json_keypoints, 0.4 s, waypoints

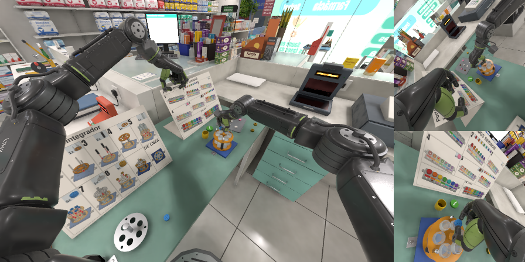R 660 -12 100, 0 0 -100, 86 50 0, 7, tips 18 31 107, 18 62 108, 6 45 65, -10 42 58, -22 41 53. L 604 202 320, 0 -1 -100, -64 77 0, 16, tips 17 -25 107, 17 -69 108, 7 -44 74, -10 -41 66, -21 -39 60. Base. Camera 109 17 550, 74 14 -66, 19 -98 0
{"right": {"points": [660.7, -11.8, 219.9, 648.4, -18.9, 99.9, 672.0, -5.3, 99.8], "thumb": [18.3, 31.0, 106.5], "index": [18.3, 61.7, 107.9], "middle": [6.3, 44.7, 64.6], "ring": [-10.3, 41.5, 57.5], "little": [-21.6, 41.2, 52.6]}, "left": {"points": [604.4, 202.9, 440.1, 592.5, 216.0, 320.0, 615.8, 188.4, 320.2], "thumb": [17.1, -24.9, 106.7], "index": [17.1, -68.7, 108.1], "middle": [6.6, -43.5, 73.7], "ring": [-10.2, -40.6, 66.1], "little": [-21.2, -39.3, 59.6]}, "base": [0.0, 0.0, 0.000]}

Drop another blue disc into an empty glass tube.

{"right": {"points": [660.9, -12.1, 217.6, 652.4, -17.3, 97.6, 669.7, -7.2, 97.6], "thumb": [18.3, 33.4, 105.0], "index": [18.9, 57.7, 106.2], "middle": [6.3, 44.7, 64.5], "ring": [-10.6, 41.8, 57.2], "little": [-20.7, 40.3, 53.2]}, "left": {"points": [604.3, 202.9, 440.0, 592.3, 216.2, 319.9, 615.8, 188.3, 320.1], "thumb": [16.4, -24.8, 106.9], "index": [17.0, -67.9, 108.1], "middle": [6.6, -43.8, 73.2], "ring": [-10.3, -40.2, 65.7], "little": [-20.8, -39.4, 59.7]}, "base": [-0.1, 0.1, 0.000]}
